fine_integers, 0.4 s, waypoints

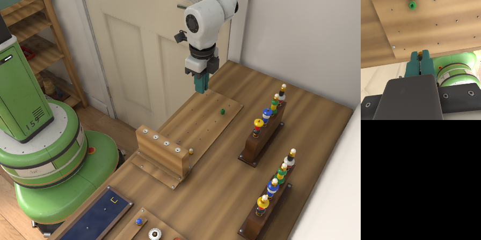R 682 214 70, 0 0 -100, -6 -100 0, 7. Base. Camera 1015 -381 688, -38 55 -75, 84 54 -3
68181,21374,6984,-31369,1017,-27,725,0,0,0

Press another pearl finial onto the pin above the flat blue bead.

78017,18782,16834,-31370,1010,27,31,0,-1,0
